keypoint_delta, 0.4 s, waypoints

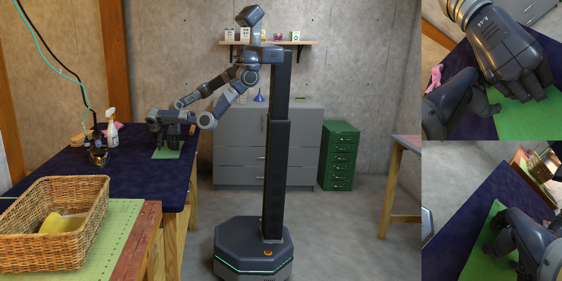R -193 635 1788, 0 100 0, -2 0 -100, 50, tips 15 14 124, 21 79 125, 4 79 125, -12 80 122, -27 82 110. L -290 635 1792, 0 100 -1, -2 -1 -100, 49, tips 15 -14 124, 21 -79 125, 4 -79 125, -13 -80 122, -27 -81 109. Base. Camera 1511, 0 32 95, 100 0 0

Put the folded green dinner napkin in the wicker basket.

R500503500500499491500499511t500505500i500496500m500495500r500495500l500497499 L500503500501499509500499489t500496500i500505500m500505500r500505500l500503500 B500500500
